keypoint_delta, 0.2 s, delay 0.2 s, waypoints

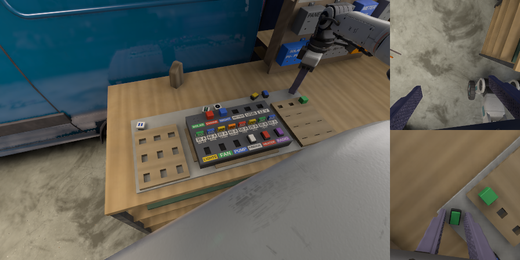R 408 473 565, 0 100 -1, -58 0 -81, 35. L -484 230 -14, 0 100 0, 77 0 64, 128. Base. Head -28 53. Camera 505, 0 80 59, 100 0 0

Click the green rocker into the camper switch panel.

R500500500480500471520500529 L500500499500500502500500502 B500500500 E496498
